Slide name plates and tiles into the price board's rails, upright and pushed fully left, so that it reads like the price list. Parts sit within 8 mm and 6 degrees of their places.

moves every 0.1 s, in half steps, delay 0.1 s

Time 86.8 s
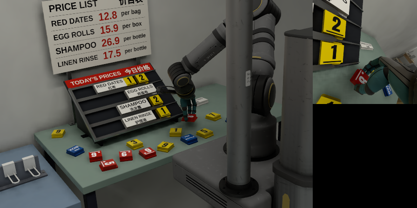C520 R517630581499600501540499592035t513515604i518562605m503563605e570536535

R470430548526404504500e559486444
R469438550529400501500e555500458
R469442550529400499500e546506472
R467448550530400495500
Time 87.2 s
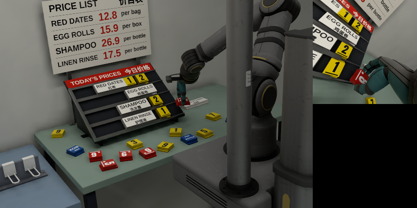C520 R511616589492599513483486597035t513515604i518562605m503563605e580532525

R467452552532402493500
R467456552535404492500
R467456554535406490500
R465456551538406487500
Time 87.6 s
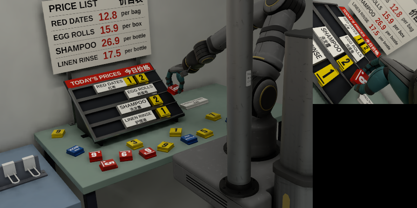C520 R505608598485596525432472568035t513515604i518562605m503563605e579530523

R465458551539406483500
R465464551540408479500
R467470552541410475500
R467476554544412471500
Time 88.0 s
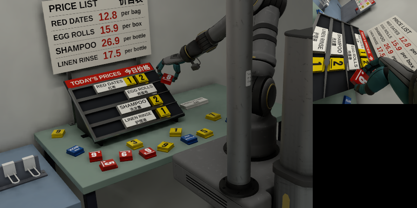C520 R499600608477590536405471513035t513515604i518562605m503563605e570530529

R469484552541420473500
R469494550539430474500
R475504543529448480500
R479512534522466487500
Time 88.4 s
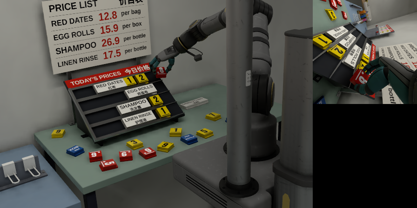C520 R493597617471584545409489461035t513515604i518562605m503563605e563539541

R489512522512482493500
R493508511
R497502503502498499500
hold
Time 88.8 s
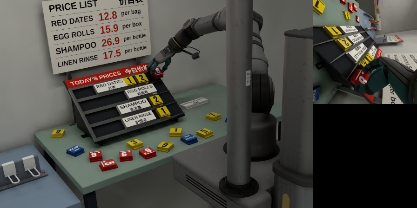C520 R490599622469582548416499446035t513515604i518562605m503563605e559545546

hold
R496510507
R491520512
R484522506
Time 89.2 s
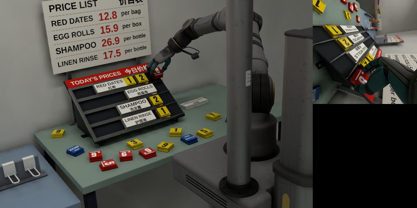C520 R490599622469582549416500446035t513515604i518562605m503563605e558545546

R479516495
R468508480499500498500
R455510473497500497500
R446508468m500496500
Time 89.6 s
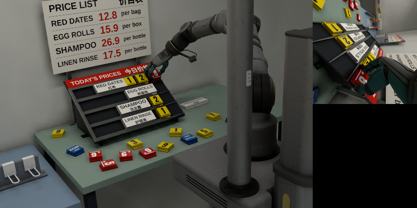C520 R487601621469582549416500446035t513514604i518562605m503562605e557546547

R444506466
R458504478
hold
R491502496
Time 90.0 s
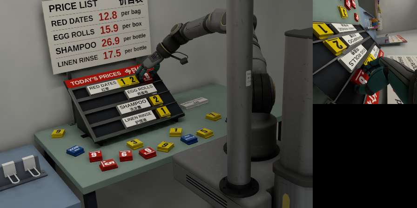C520 R479602616470583548416500446035t513514604i518561605m503562605e554544546

R496502499
hold
hold
R492502498t500511498i500494499m500497499
R487500493t500503500i500498500m500499500
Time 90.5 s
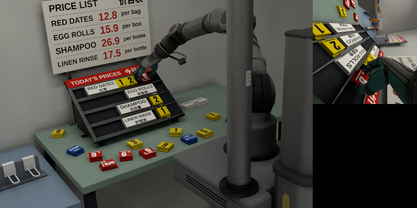C520 R478602616470583548416500446035t513514604i518561605m503562605e554544546

R486500490t500499500i500501500m500501500
R488496489t500499500i500502500m500502500
R498484481500496498500t500499500i500502500m500503500
R510470467502490492500t500498500i500503500m500503500
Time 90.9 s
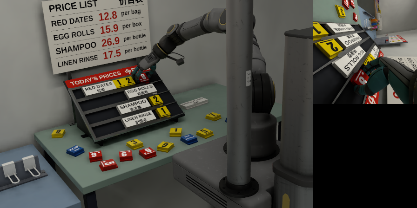C520 R476602614470583548416500446038t513512604i518563605m503563605e553543545

R521472437503470478500t500494500i500506500m500507500
R526486408503448464500i500508500m500508500
R529508386501428451500
R531524378500416447500i500504500
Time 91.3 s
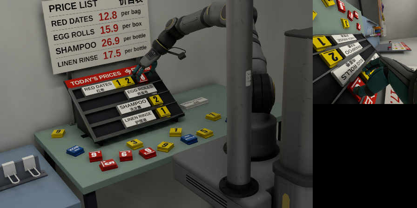C520 R478598605472585545425510435048t512508604i518568605m503569605e553538541

R532534376499410446500
R531540378496406448500
R531546378493404451500
R531550378490402454500
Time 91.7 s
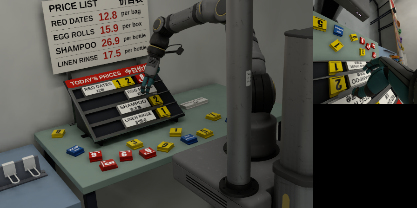C520 R484603583480592533472526408054t512506604i518572605m503573605e548534537

R531554380489402460500
R529558379486400464500
R528564381485400468500
R528568383482400471500
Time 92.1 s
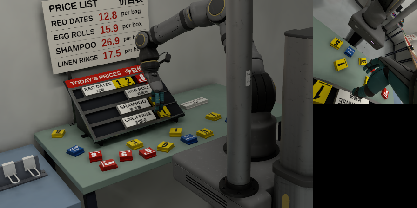C520 R489613562488598518533521408054t512506604i518572605m503573605e543534535

R526570391481408477500
R520572406482420481500
R514566433486444488500
R507554461491468494500
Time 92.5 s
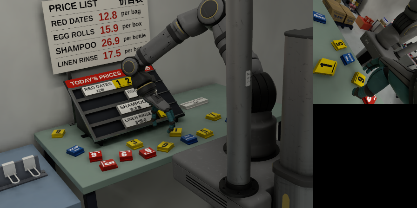C520 R494625543497600504579504439054t512506604i518572605m503573605e536536536

R504534482497486497500
hold
hold
hold
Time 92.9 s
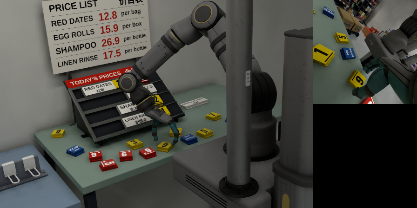C520 R495632537500600500588500452054t512506604i518572605m503573605e532539537

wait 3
R501498502
hold
hold
R501514502t500506500i500494500m500495500
R501524502
R501526502m500495500
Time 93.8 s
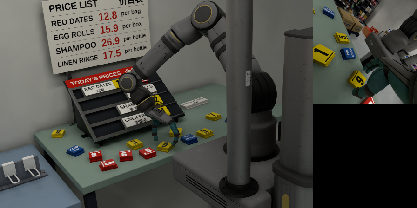C520 R495632538500600500587500451054t512506604i518572605m503573605e532540537

R502518500t500505500i500495500m500495500
Rt500504500i500495500m500495500
Rt500504500i500495500m500495500
Rt500501500i500498500m500495500
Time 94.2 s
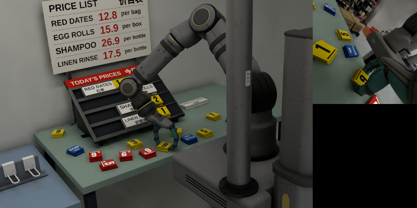C520 R495636538500600500587500451039t513513604i518564605m503565605e531542539

Rt500499500i500501500m500497500
Rt500506499i500497499m500499499
Rt501513498i499493499m500498499
R501488504502502500500t501517497i499491498m500496498
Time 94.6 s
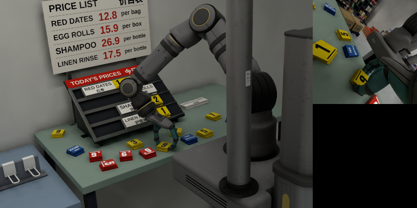C520 R495637538500600500587500451038t513512604i518563605m503563606e531541539

R502468507501506502500
R507446524505524505500i500490499m501494499
R513434550510550511500
R518434578515576516500
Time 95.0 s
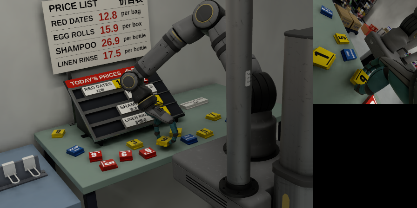C520 R495631540498600502583503445035t513515604i518562605m503563605e533539537

R521440593517592523500i500490498
R521450602516598527500
R520456604515600530500
R518460605512600534500
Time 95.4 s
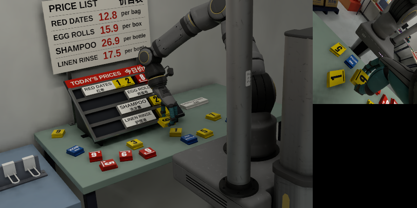C520 R498622554491599513549516414035t513515604i518562605m504563605e545532534

R518464605511600540500
R518468605508598543500
R518472605505596547500
R518476607502594550500
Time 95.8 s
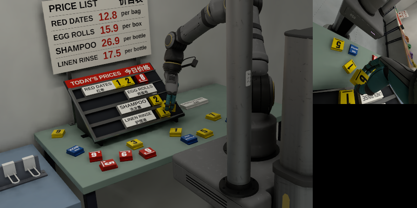C520 R500615572482594528488526404035t513515604i518562605m504563605e555529531

R517480609501592554500
R516490605500584553500
R512504595499572549500
R507514576499552539500
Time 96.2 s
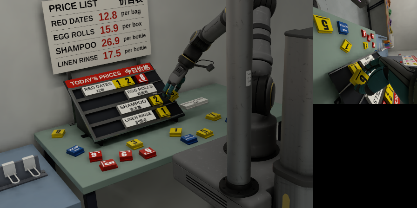C520 R503612593472586543429512431035t513515604i518562605m504563605e564530531

R500520551500532525500
R497518528501516513500
R495512511
hold
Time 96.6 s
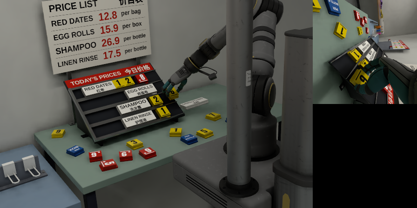C520 R504614602469582548416500446035t513515604i518562605m504563605e570536535

hold
hold
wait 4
Rt502515497m499495498
hold
